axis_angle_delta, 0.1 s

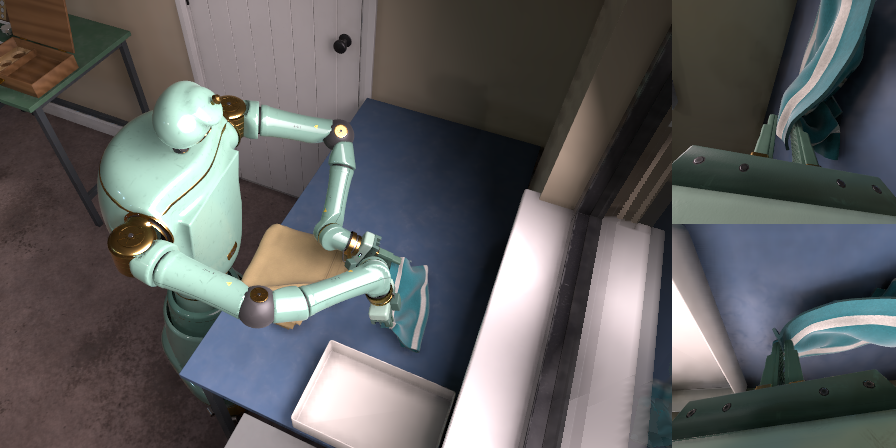R 647 -73 82, 25 3 -97, -11 99 0, 4. L 614 115 84, 92 9 -38, -38 -4 -92, 20. Base. Camera 734 -777 1338, -20 60 -77, 95 32 0

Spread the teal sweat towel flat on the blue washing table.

right rotation: 0.60 -0.61 -0.52 0.1; gripper: 0.0
left position: -0.1 0.2 0.6
base: 0.0 0.0 0.0
